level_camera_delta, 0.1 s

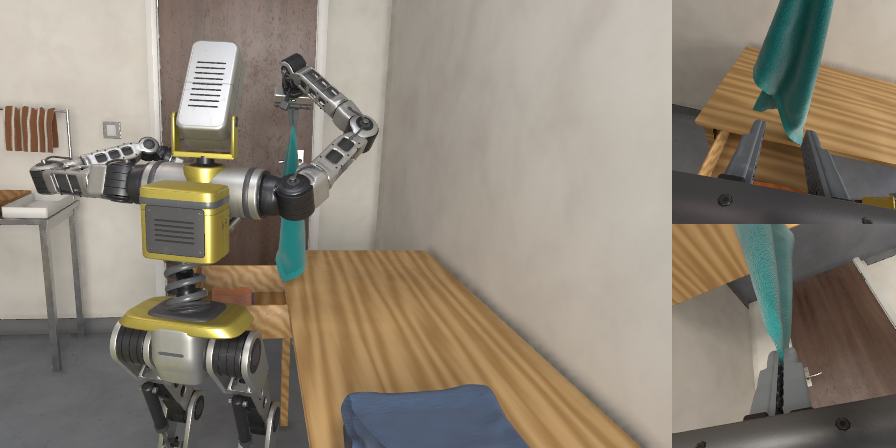R -133 80 1654, -3 77 63, -100 -3 -2, 3. L -391 267 1626, 90 40 16, 18 0 -98, 36. Base. Camera 1363, 1 24 97, 100 -5 0

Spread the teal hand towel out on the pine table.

R484492497501506509498 L500498499501500497500 B500500500
